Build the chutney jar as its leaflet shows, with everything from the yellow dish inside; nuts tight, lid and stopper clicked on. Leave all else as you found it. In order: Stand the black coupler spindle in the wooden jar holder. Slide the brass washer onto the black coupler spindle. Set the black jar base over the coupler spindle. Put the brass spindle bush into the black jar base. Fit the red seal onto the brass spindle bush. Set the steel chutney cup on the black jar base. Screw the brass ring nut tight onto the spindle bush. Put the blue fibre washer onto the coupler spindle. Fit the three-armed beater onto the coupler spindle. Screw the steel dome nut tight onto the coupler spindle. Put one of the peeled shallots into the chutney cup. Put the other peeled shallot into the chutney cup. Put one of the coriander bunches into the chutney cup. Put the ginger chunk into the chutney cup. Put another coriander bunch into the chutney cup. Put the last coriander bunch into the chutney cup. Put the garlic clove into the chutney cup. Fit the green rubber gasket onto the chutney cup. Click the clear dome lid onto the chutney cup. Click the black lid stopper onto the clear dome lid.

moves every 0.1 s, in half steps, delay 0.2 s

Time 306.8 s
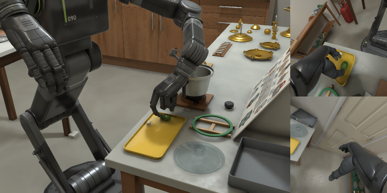C527 R444566403500600500576500435096t515488623i521606624m504606625r487607622l472604602e356552427 L513637485500600500589500545041t515481624i524425625m506426625r490460566l479461560e539573568

L501514501
hold
hold
L500498503
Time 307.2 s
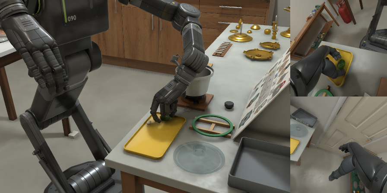C527 R444566403500600500576500435096t515488623i521606624m504606625r487607622l472604602e356552427 L513641485500600500590500544041t515481624i524425625m506426625r490460566l479461560e538575568

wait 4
L499498504
hold
hold
hold
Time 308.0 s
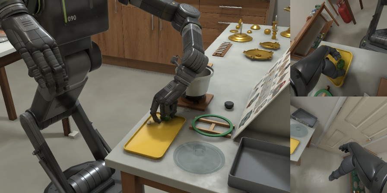C527 R444566403500600500576500435096t515488623i521606624m504606625r487607622l472604602e356552427 L513641486500600500590500544041t515481624i524425625m506426625r490460566l479461560e539575568

Lt500495500i500506500m500506500
Lt500489500i500512500m500511500
Lt500489500i500512500m500512500
Lt500490500i499506500m500505500
Lt500499499i499503499
Lt501494498i499505498m500501498r500500499l500500499
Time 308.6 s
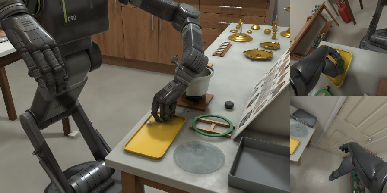C527 R444566403500600500576500435096t515488623i521606624m504606625r487607622l472604602e356552427 L513641486500600500590500544027t515475625i525432626m506435626r490460566l479461560e539575568

Lt502490497i499508498m500504498r500500497l501500497
Lt502487497m500505498
Lm500504499r500500497l501499497
Li499508498r500500497l501499497
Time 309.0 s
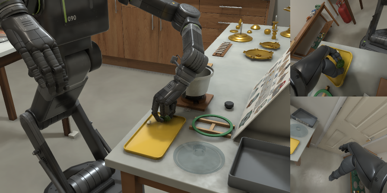C527 R444566403500600500576500435096t515488623i521606624m504606625r487607622l472604602e356552427 L513641486500600500590500544026t515475624i524433626m506436625r490460564l479461558e539575568

Lr500500497
Lr500500497l500500498
Lr500500497l500500498
L500496503
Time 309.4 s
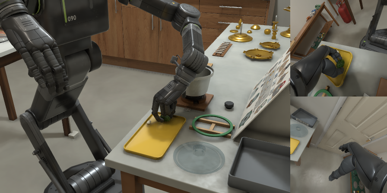C527 R444566403500600500576500435096t515488623i521606624m504606625r487607622l472604602e356552427 L513641486500600500590500544025t515475624i525433626m506436625r490460561l479460554e539575568

L500484503500498500500e506486500
L501466501500494500500r500499498l500499499
L504446504500484500500
L507430510499472501500
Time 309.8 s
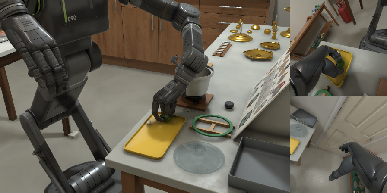C527 R444566403500600500576500435096t515488623i521606624m504606625r487607622l472604602e356551427 L513639486500600500589500545025t514475624i525433626m506436625r491460559l479460553e540572568

L513422518499464501500t503488497r499499499l500499499
L518420527500460500500
L521426535500460500500e518452564
L525428540500460500500i498508498r500498499
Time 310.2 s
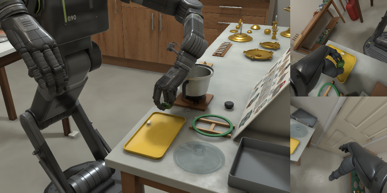C527 R444566403500600500576500435096t515488623i521606624m504606625r487607622l472604602e356551427 L514626488500600500579500562025t515475624i525433626m506436625r490459557l478459552e543565578

L531432545501460501500
L535438549501460501500
L537448554500460500500
L540454557500460500500
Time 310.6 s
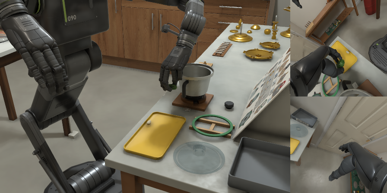C527 R444566403500600500576500435096t515488623i521606624m504606625r487607622l472604602e355551427 L520612496500600500558500581025t515475624i524433626m506436625r490457556l478458551e545557593

L542462562500460500500
L545472565500460500500
L548490568500460500500
L545510565501460501500
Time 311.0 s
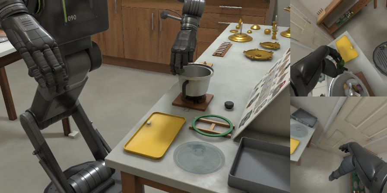C527 R444566403500600500576500435096t515488623i521606624m504606625r487607622l472604602e355551427 L528603508500600500533500594025t515475624i524433626m506437625r490457556l478458551e543551609

L538534555501462501500
L530552541500464500500
L517558525500468500500
L508550511500474500500
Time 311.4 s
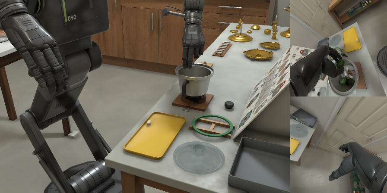C527 R444566403500600500576500435096t515488623i521606624m504606625r487607622l472604602e355551427 L537607520499600500505500600025t515475624i524433626m506437625r490457556l478458551e537550622

L501538504500484500500
L500526500501492499500
L500512500
hold
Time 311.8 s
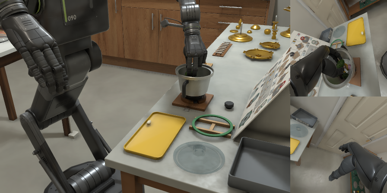C527 R444566403500600500576500435096t515488623i521606624m504606625r487607622l472604602e356551427 L538616522499600500490500599025t515475624i524433626m506437625r490457556l478458551e537553623

hold
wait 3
L501500499t501488497m500503499
hold
hold
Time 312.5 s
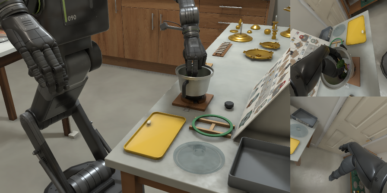C527 R444566403500600500576500435096t515488623i521606624m504606625r487607622l472604602e356551427 L538617522500600500489500599025t515475624i524433626m506437625r490457556l478458551e537553622

hold
Lt501494499i500504499m500501500
L500500500t501500500i500501500m500501500e503494497
Lt500501500i500499500m500499500
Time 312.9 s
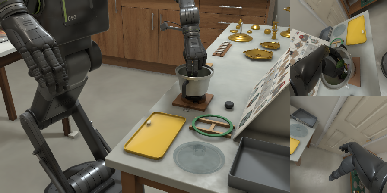C527 R444566403500600500576500435096t515488623i521606624m504606625r487607622l472604602e356551427 L539617522500600500489500599025t515475624i524433626m506436625r490457556l478458551e537553622

L501496501t500501500i500498500m500498500
L500482503t500502500i500497500m500497500
L499464499499502501500t500503500i500497500m500497500
L490442490499506501500i499496500m500494500r500501502l500501501
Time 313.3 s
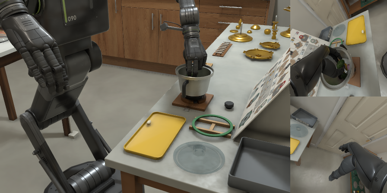C527 R444566403500600500576500435096t515488623i521606624m504606625r487607622l472604602e356552427 L539617522500600500489500599029t515477624i524431626m506435625r490457556l478458551e537552622

L480428477500512500500t500501500r500503503l500501504
L459436456500516500500i500499500r500502506l500501503
L441460438500518500500r500501504l501501506
L426490424500518500500m500499500
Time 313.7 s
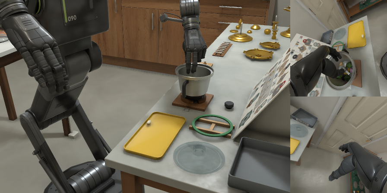C527 R444566403500600499576500435096t515488623i521606624m504606625r487607622l472604602e356552427 L536605519500600500494500600036t515479624i524427626m506429625r490459558l478460553e539550619

L426512418500518500500r500500502e530518402
L424528418500518500500r500500502l500500502
L428538422500518500500r500500502
L428550428500518500500r500500502
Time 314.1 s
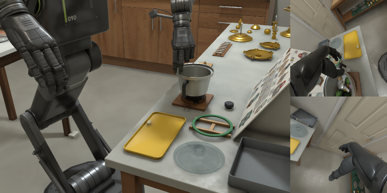C527 R444566403500600499576500435096t515488623i521606624m504606625r487607622l472604602e356552427 L523604505500600500506500600036t515479624i524428626m506428625r490459562l479460558e544553606

L432556429497518500500r500500502l500501501
L435564435497518500500r500500502
L443566443500516500500
L459562459500514500500e486530441
